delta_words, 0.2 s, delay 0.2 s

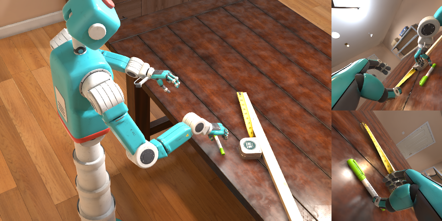R 212 1153 1045, 18 98 11, 91 -21 36, 29, tips 10 11 82, 14 50 83, 3 51 83, -8 51 81, -18 52 72. L 50 1055 1191, 64 67 -37, -68 72 13, 34, tips 10 -9 82, 15 -53 83, 4 -53 83, -6 -26 44, -14 -26 39. Camera 1199, 2 70 71, 100 -2 0

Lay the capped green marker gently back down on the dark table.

R left 25 up 32 near 25 tipaway 8 tipright 14 open 5t500497500i500503500m500502500r500503500l500503500 L right 0t500500500i500499500r500500500l500500500
